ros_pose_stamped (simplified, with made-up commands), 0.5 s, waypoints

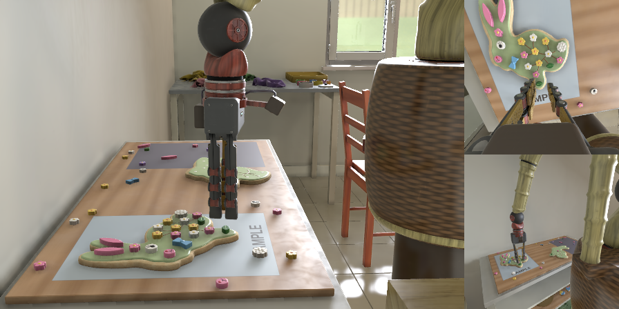R 389 389 74, 1 0 -100, 21 -98 0, 27. Base. Camera 118 1092 353, 33 -91 -25, -94 -34 -1
pose: {position: {x: 0.3893, y: 0.3891, z: 0.0739}, orientation: {x: 0.994, y: 0.105, z: 0.005, w: 0.001}}
gripper: {position: 0.0273}
base: {forward: 0.0000, left: 0.0000, turn_left: 0.000}

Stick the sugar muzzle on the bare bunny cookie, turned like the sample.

pose: {position: {x: 0.3394, y: 0.5349, z: 0.0647}, orientation: {x: 0.996, y: 0.088, z: 0.002, w: -0.001}}
gripper: {position: 0.0267}
